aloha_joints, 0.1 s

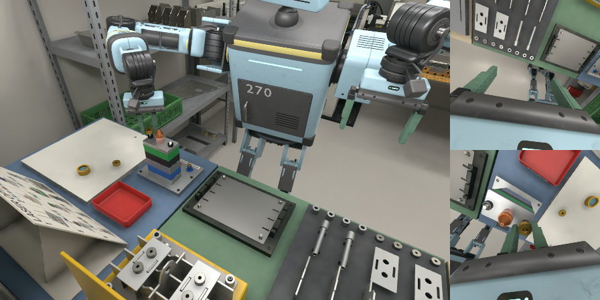R joints 127 66 -104 122 -83 87 -162, 403 -310 179, 0 0 -100, 60 -80 0, 27. L joints 5 133 33 118 132 -80 43, 371 290 343, 0 0 -100, 0 -100 0, 110. Torso joints 457. Base. Camera 950 191 648, -73 -31 -61, -42 91 3
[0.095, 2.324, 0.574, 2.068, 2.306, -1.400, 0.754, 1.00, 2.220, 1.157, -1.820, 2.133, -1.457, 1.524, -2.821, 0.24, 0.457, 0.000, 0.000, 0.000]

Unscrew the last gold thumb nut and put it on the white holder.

[0.095, 2.323, 0.574, 2.068, 2.305, -1.400, 0.754, 1.00, 2.232, 1.156, -1.811, 2.131, -1.443, 1.538, -2.813, 0.22, 0.457, 0.000, 0.000, 0.000]
